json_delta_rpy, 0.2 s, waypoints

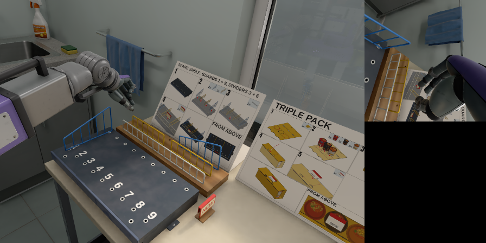R 690 322 1050, 53 -19 -83, 32 95 -2, 15, tips 15 34 121, 24 65 123, 6 62 123, -9 31 78, -18 32 69. Base. Camera 376 -385 1474, 51 68 -53, 82 -56 8

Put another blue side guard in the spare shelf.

{"arm": {"position": {"x": 27.2, "y": -25.8, "z": -7.4}, "rotation": {"roll": -0.8, "pitch": -1.3, "yaw": -10.2}, "grip": 0.14, "thumb": {"thumb_x": 0.0, "thumb_y": -0.4, "thumb_z": 0.4}, "index": {"index_x": -0.4, "index_y": -2.1, "index_z": 0.0}, "middle": {"middle_x": 0.0, "middle_y": -0.5, "middle_z": 0.0}, "ring": {"ring_x": 0.0, "ring_y": -0.4, "ring_z": -1.6}, "little": {"little_x": 0.5, "little_y": 0.0, "little_z": -0.6}}}
